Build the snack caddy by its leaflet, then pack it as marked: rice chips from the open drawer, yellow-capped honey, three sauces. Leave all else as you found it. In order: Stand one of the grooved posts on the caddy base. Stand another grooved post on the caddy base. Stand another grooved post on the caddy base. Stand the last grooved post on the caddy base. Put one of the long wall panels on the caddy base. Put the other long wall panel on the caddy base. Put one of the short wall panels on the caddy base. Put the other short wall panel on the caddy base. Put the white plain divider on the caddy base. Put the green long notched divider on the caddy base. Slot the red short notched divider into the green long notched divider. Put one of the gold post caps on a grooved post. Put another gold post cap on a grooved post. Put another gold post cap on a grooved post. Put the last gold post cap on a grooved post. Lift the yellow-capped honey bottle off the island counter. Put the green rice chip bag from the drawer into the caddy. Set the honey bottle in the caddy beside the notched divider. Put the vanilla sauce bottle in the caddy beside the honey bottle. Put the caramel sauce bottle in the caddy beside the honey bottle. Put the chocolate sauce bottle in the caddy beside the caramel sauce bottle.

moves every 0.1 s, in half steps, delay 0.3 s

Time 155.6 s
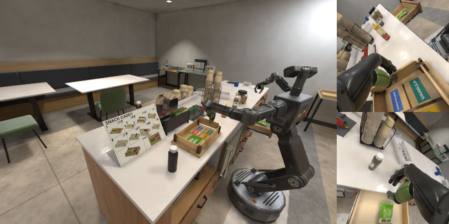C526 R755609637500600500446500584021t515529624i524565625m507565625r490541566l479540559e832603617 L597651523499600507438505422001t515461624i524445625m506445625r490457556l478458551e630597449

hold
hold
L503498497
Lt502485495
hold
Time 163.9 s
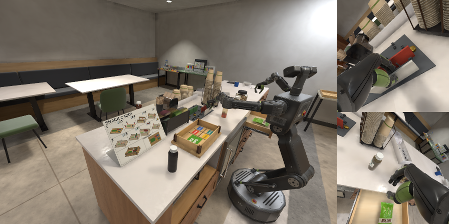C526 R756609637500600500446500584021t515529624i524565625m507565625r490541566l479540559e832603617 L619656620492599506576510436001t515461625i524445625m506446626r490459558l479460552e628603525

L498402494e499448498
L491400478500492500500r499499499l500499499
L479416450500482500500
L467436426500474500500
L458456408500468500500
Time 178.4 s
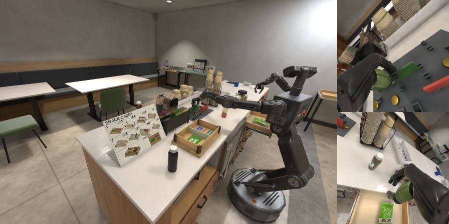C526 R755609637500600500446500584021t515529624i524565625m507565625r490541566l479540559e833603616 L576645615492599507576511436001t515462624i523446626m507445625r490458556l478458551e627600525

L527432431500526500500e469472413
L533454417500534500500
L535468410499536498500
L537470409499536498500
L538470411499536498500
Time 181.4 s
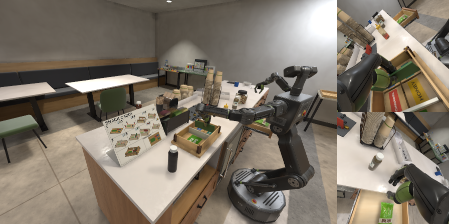C526 R755609637500600500446500584021t515529624i524565625m507565625r490541566l479540559e832603616 L584648505507599509438511422001t515462624i523446626m507445625r490458556l478458551e628598453

hold
hold
hold
hold
L505498503
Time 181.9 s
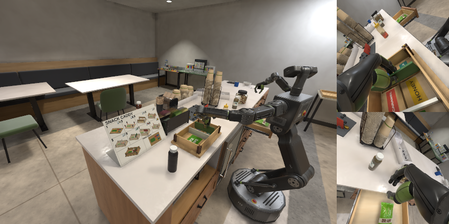C526 R755609637500600500446500584021t515529624i524565625m507565625r490541566l479540559e832603616 L584650505507599509438511422001t516462624i525447626m506446625r490457556l478458551e628598453

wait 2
L504496499
hold
L502496499501500504500
L502502499504496513500
L504506499506492521500
L506506498507494517500
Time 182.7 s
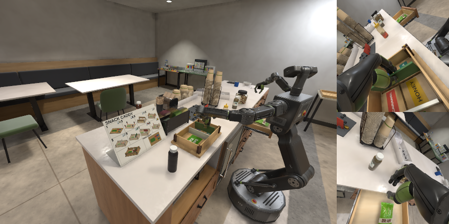C526 R755609637500600500446500584021t515529624i524565625m507565625r490541566l479540559e832603616 L584650505506599509438511422001t516462624i525447626m506446625r490457556l478458551e628598453

L506506500505498509500
L504508501
L502508499
L504506499
L506504498
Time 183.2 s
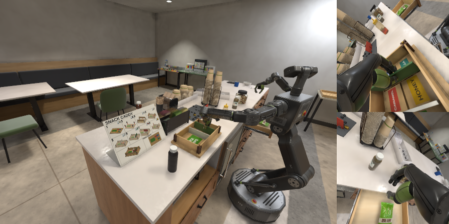C526 R755609637500600500446500584021t515529624i524565625m507565625r490541566l479540559e832603616 L584653506494599513440507420001t516462624i525447626m506446625r490457556l478458551e632596447

L505504496499500498500
L503504497497500497500
L502504501496500495500i497510496m499508496
L501504502496500495500
L501506502497500497500
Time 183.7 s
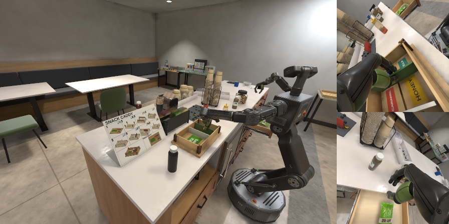C526 R755609637500600500446500584021t515529624i524565625m507565625r490541566l479540559e832603616 L584655505495599512440507420001t516462624i525447626m506446625r490457556l478458551e632596447

L500506500
L502502499
hold
hold
hold
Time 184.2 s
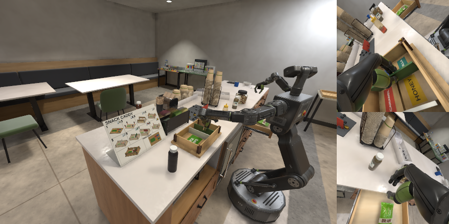C526 R755609637500600500446500584021t515529624i524565625m507565625r490541566l479540559e832603616 L584656506498599510441507420001t515462624i525447626m506446625r490457556l478458551e630597449

Lt501491497i498505498m500504498
Lt499500500i500501500m500501500
L502498499t500502500i500498500m500498500
L502496499t500504500i500496500m500495500
L502488499t501509500i501488500m500489500r500501502l500501501
L502474499i499488499m500491500r501503503l501503503
L502454499t500505500i499492500r500502506l501502505
L505436503500498500500t500501500i499498500m500499500r500501504
L509426524500490500500r500500503
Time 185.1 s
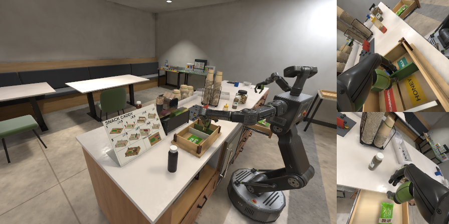C526 R755609637500600500446500584021t515529624i524565625m507565625r490541566l479540559e832603616 L584654506498599510441507420019t515471625i525437626m506436625r490458557l478460552e631597449

L515426550500482500500t500499500r500499504l500499503
L522450579500474500500
L526478599502468499500r500500502
L528490606502466499500r500500502l500500501
L529492608502464499500r500501501
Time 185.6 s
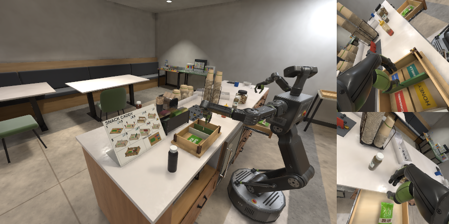C526 R755609637500600500446500584021t515529624i524565625m507565625r490541566l479540559e832603616 L586638513497599510449507414022t515472625i524435626m506435625r490459563l478460557e631596448

L529492608502464499500
L528492606504464499500r500501501l501501501
L528492606504462499500
L528492606502462499500
L528492606502464499500
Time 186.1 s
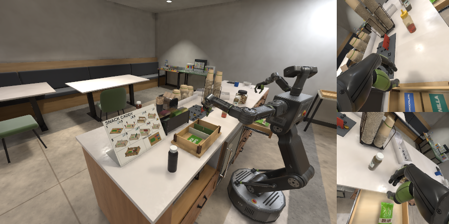C526 R755609637500600500446500584021t515529624i524565625m507565625r490541566l479540559e832603617 L592636543496599509479508403021t515471625i524435626m506435625r490460565l478460558e627597455

L529492608502464499500e476502572
L527494609502464499500
L526492607502464501500
L527494605502462501500
L528492606502462499500
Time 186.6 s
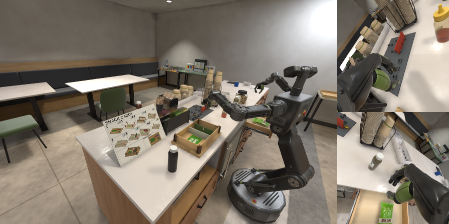C526 R755609637500600500446500584021t515529624i524565625m507565625r490541566l479540559e832603616 L600634575495599509516510402021t515471625i524435626m506435625r490460566l479461559e621599475

L526492607502464499500
L526494605502464499500
L526494605502462499500e523492618
L527494605502462499500e535488623
L527496605502464499500e547486628
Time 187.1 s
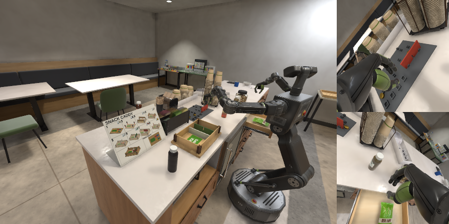C526 R755609637500600500446500584021t515529624i524565625m507565625r490541566l479540559e832603616 L607633605493599508548510413021t515471625i524435626m506435625r490460566l479461559e620599504

L524500601500466500500
L520524580500472500500
L514546554501480502500
L505558524501488502500
L499554504
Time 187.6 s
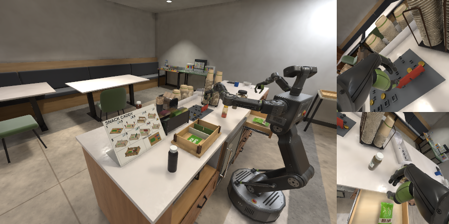C526 R756609637500600500446500584021t515529624i524565625m507565625r490541566l479540559e833603616 L613632631493599507572510431021t515471625i524435626m506435625r490460566l479461559e633597535

L496538495
L499522496
L501508498
L501502498
hold
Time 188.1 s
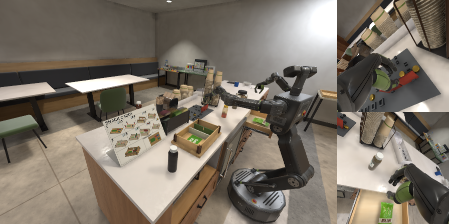C526 R755609637500600500446500584021t515529624i524565625m507565625r490541566l479540559e833603616 L614645636492599507576511436021t515471625i524435626m506435625r490460566l479461559e637603540

hold
hold
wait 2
L496498495
hold
L498498494
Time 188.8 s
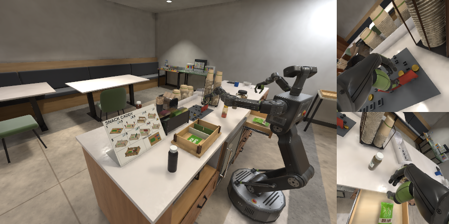C526 R756609637500600500446500584021t515529624i524565625m507565625r490541566l479540559e833603616 L614646636491599507576511436021t515471625i524435626m506435625r490460566l479461559e637603540

hold
hold
L499518496
L499536496
L499540498
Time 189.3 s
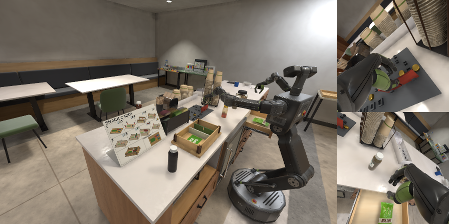C526 R756609637500600500446500584021t515529624i524565625m507565625r490541566l479540559e833603616 L613647636491599507576511436021t515471625i524435626m506435625r490460566l479461559e637603539

L499532498
L501524496
L501514496e502502499
hold
L499498498
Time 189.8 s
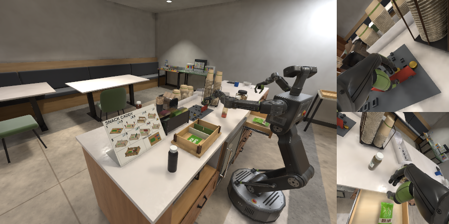C526 R756609637500600500446500584021t515529624i524565625m507565625r490541566l479540559e833603616 L613656635491599506576511436021t515471625i524435626m506435625r490460566l479461559e637608539

hold
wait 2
Lt500494500i500506500m500504500
hold
L499498496i500507499m500505500
Lt500495499i499507499m500505500
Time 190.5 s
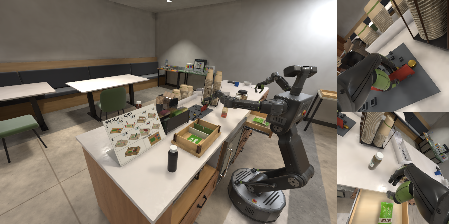C526 R756609637500600500446500584021t515529624i524565625m507565625r490541566l479540559e833603616 L613657636491599506576511436021t515471625i524435626m506435625r490460566l479461559e637607539

Lt499495500
Li500504500m500505500
Lt500501500i500499500m500505500
hold
Lt500495498i499502499m500501499
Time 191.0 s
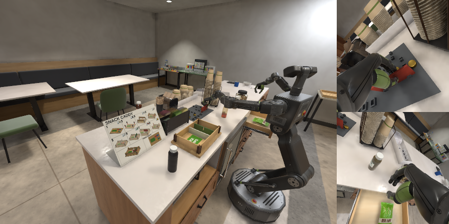C526 R756609637500600500446500584021t515529624i524565625m507565625r490541566l479540559e833603616 L613657636491599507576511436005t515463625i524444625m506443625r490460566l479461559e637607539

Lt501487496i499505498m500502498r500499498l500500499
Lt501481494i499508498m500504497r500500497l500500497
Li499508497m500507496l501500497
Lr500500497
Li498509497r500500497l501499498
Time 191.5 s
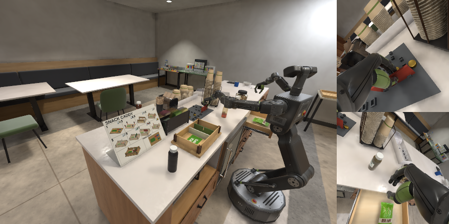C526 R756609637500600500446500584021t515529624i524565625m507565625r490541566l479540559e833603616 L613657636491599506576511436002t515462624i523445625m506445625r490460565l479461559e637607539

Li498508497l500500498
L501494498r500500497l500500498
L501486498l500500498
L499464496
L499442496m499507497r500499497l500499498
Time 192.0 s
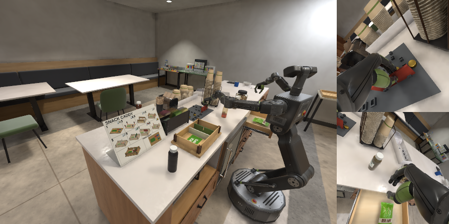C526 R756609637500600500446500584021t515529624i524565625m507565625r490541566l479540559e833603616 L613656636491599506576511436001t515461624i524445625m507445625r490460560l479461554e637607539

L499416496
L503404491500502500500
L516404476499504498500e486454488
L531414459499506498500r499499499l500499499e478458469
L545430440498508499500e473470458
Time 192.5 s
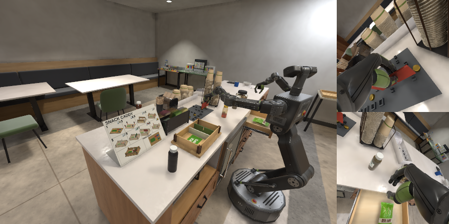C526 R756609637500600500446500584021t515529624i524565625m507565625r490541566l479540559e833603616 L614640635491599507576511436001t515461624i524446625m506445625r490459557l479460552e636600539

L556448429495510497500e472480454
L561452425497512497500t502485495i498508497r500498499e472482450
L561454425496512495500e478478456
L561458425494512495500
L561452425497512497500
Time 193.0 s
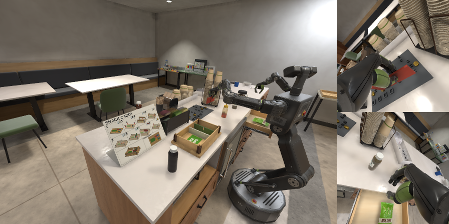C526 R756609637500600500446500584021t515529624i524565625m507565625r490541566l479540559e833602616 L627621620493600506571509430001t515461624i524446625m506445625r490458556l478459551e628592527

L561454425497510497500
L561456425494510495500
L561454427494512495500e494474475
L561454427495512497500e494474475
L560454428497510497500e498474480
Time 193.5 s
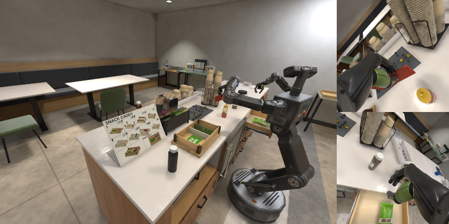C526 R756609637500600500446500584021t515529624i524565625m507565625r490541566l479540559e832603616 L645609598497600503562504422001t515461624i524446625m506445625r490457556l478459551e624587516

L554460431494510495500e501472481
L544466445495508497500e503466482
L534474460498506499500e504468484
L522484475498504499500e503476489
L512490484e500490494
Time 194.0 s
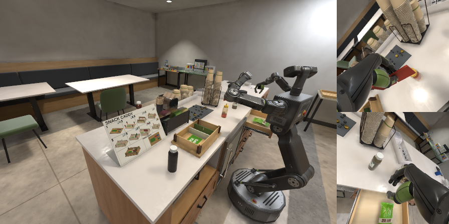C526 R756609637500600500446500584021t515529624i524565625m507565625r490541566l479540559e832603616 L659599582499600501556502417001t515461624i524446625m506445625r490457556l478459551e624579510

L506494492499502498500
hold
hold
hold
hold
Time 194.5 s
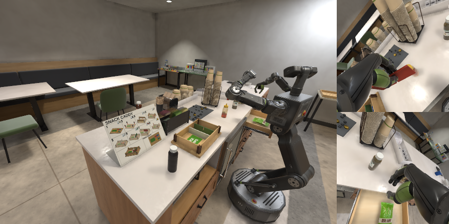C526 R756609637500600500446500584021t515529624i524565625m507565625r490541566l479540559e832603616 L662597579500600500553500415001t515461624i524446625m506445625r490457556l478459551e624576508

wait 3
B499503503
B494511510
B488521520
B482532530
L493498483 B476542538
Lt503485495i498509497 B472549544
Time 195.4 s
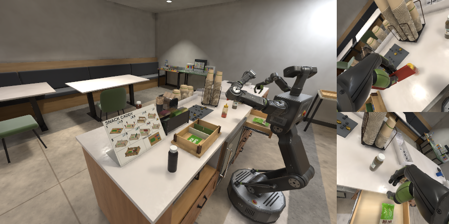C526 R750610634500600500444500583021t515529624i524565625m507565625r490541566l479540559e826603614 L659597573500600500556500417001t515461624i524446625m506445625r490457556l478459551e622576499

B469552549
B468554551
B469553550
B471549547
B474544542
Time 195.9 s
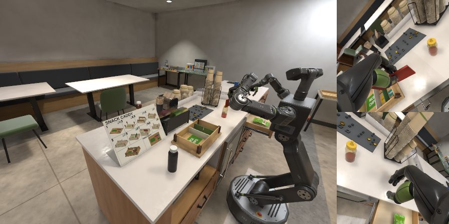C526 R715609603500600501430500572021t515529624i524565625m507565625r490541566l479540559e795603598 L635597527500600500569500428001t515462625i524446625m506445625r490457556l478459551e613576450

B479537534
B485527525
B491516515
B498507507
B506508508
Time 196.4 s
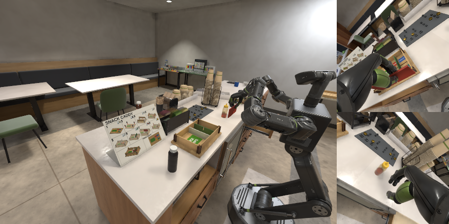C526 R691609573500600501421500561021t515529624i524565625m507565625r490541566l479540559e771603581 L623597486500600501579500439001t515462625i524446625m506445625r490457556l478459551e612576408

B514517518
B521529529
B528539538
B532546545
B534549549
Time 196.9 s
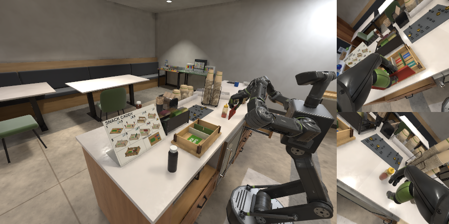C526 R673609567499600500416499555021t515529624i524565625m507565625r490541566l479540559e754603579 L612596476499600500583501445001t515462625i524446625m506445625r490457556l478459551e606576396

B534549549
B533546545
B529540540
Li497509496 B522531532
B515521522
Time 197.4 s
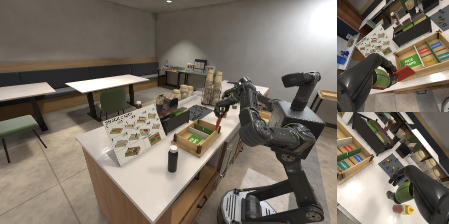C526 R622609543500600500408500539021t515529624i524565625m507565625r490541566l479540559e702603570 L578597442500600500592500460001t515462625i524446625m506445625r490457556l478459551e588576365

B507510510
hold
hold
hold
hold
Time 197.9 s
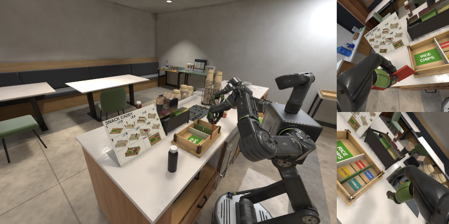C526 R609609534500600501406500534021t515529624i524565625m507565625r490541566l479540559e683603564 L571597431500600500594500465001t515462625i523446625m506445625r490457556l478459551e583576352

hold
hold
hold
hold
hold
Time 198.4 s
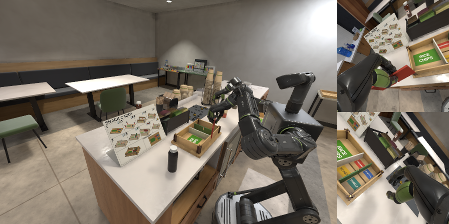C526 R609609534500600500406500534021t515529624i524565625m507565625r490541566l479540559e682603564 L570597431500600500594500465001t515462625i523446625m506445625r490457556l478459551e583576352

R484510517t500496500i500504500m500504500
R464522534500502500500t500492500i500508500m500508500
R448534549500504500500
R438540558
R436544563501504502500
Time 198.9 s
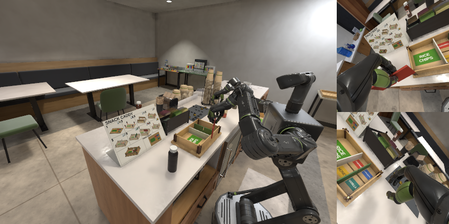C526 R605612538500600500406500535028t515526624i524568625m507568625r490541566l479540559e682605564 L571597431500600500594500465001t515462625i523446625m506445625r490457556l478459551e583576352

R434544566501504502500
R434544566502504501500
R434542564502504501500
R434544564501504502500
R434544564501504502500
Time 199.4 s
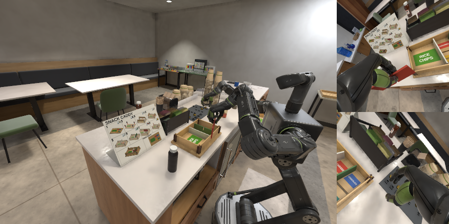C526 R586625558501600500408500538037t515521624i524573625m507573625r490541566l479540559e676610563 L570597431500600500594500465001t515462625i523446625m506445625r490457556l478459551e583576352

R434544566502506501500
R434542564
R438546558501504502500
R448554549501504502500
R468564531
